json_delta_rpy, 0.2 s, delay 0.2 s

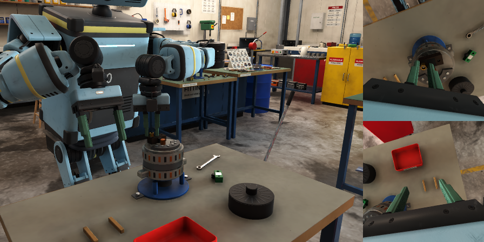R 477 -291 250, 40 -7 -92, -16 -99 1, 74. L 366 -49 187, 0 0 -100, 62 79 0, 21. Base. Camera 1068 -671 485, -65 71 -27, 73 68 1

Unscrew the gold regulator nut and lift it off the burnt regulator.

{"left": {"rotation": {"roll": 0.0, "pitch": 0.0, "yaw": -0.8}, "grip": 0.02}}
